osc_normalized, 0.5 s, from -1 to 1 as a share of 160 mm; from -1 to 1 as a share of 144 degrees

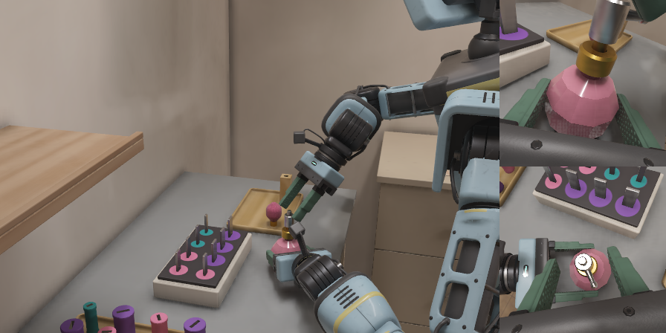R 428 113 143, 45 44 -78, 70 -72 0, 58. L 430 118 36, 58 -76 -27, -79 -61 0, 75. Base. Camera 83 1128 660, 37 -85 -37, -92 -40 0

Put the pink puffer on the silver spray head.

[0.140, -0.530, -0.016, 0.015, -0.020, -0.057, -0.05, 0.000, 0.000, 0.000, 0.000, 0.000, 0.000, -0.18, 0.000, 0.000, 0.000]
